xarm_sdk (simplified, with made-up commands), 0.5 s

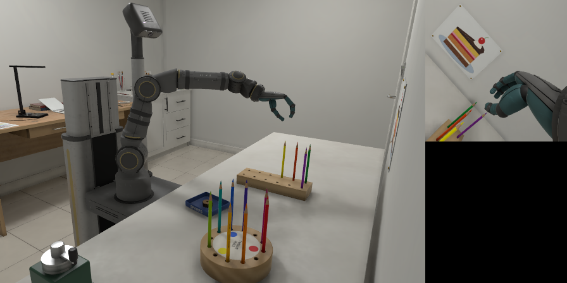R 535 287 1048, 49 10 -87, 85 16 50, 19, tips 13 23 104, 20 55 105, 5 55 105. Base. Camera 891 -728 1252, -52 80 -28, 83 55 3
arm.set_servo_cartesian([535.0, 286.6, 1048.1, 149.9, -0.1, 100.9])
arm.set_gripper_position(205)
arm.move_thumb(12.9, 23.4, 103.9)
arm.move_index(20.1, 55.5, 104.8)
arm.move_middle(5.0, 55.5, 105.1)
base.move(0.0, 0.0, 0.0)

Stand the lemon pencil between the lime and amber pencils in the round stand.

arm.set_servo_cartesian([534.2, 286.4, 1005.4, 149.9, -0.1, 100.9])
arm.set_gripper_position(203)
arm.move_thumb(13.0, 23.6, 104.0)
arm.move_index(20.0, 55.6, 104.7)
arm.move_middle(5.0, 54.9, 105.1)
base.move(-0.1, 0.0, 0.0)
